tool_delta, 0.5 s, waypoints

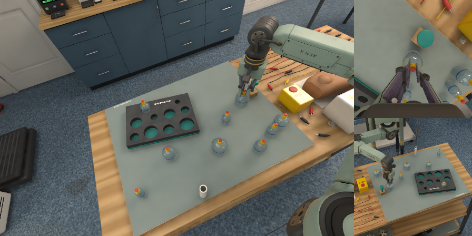R 220 535 482, 0 100 0, 86 0 -51, 12. Base. Camera 624, -9 82 57, 99 11 0

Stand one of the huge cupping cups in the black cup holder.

R460473449500500500488 B500500500
